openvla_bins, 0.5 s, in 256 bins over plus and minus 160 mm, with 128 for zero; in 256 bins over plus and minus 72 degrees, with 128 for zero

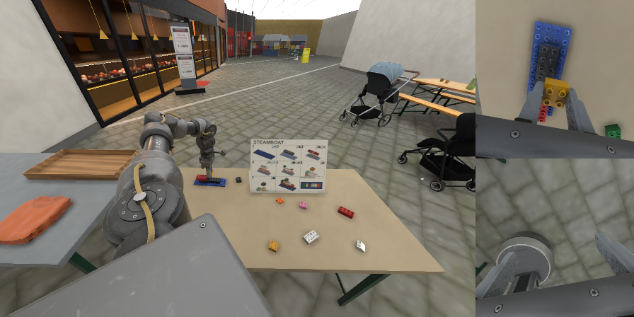R 584 536 169, 0 81 59, 55 49 -67, 110. L -158 84 912, 0 81 58, -11 58 -81, 31. Base. Head 56 36. Camera 694, 0 -81 -59

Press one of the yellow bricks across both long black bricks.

128 128 128 128 128 128 255 123 129 139 128 127 127 51 128 128 128 128 128
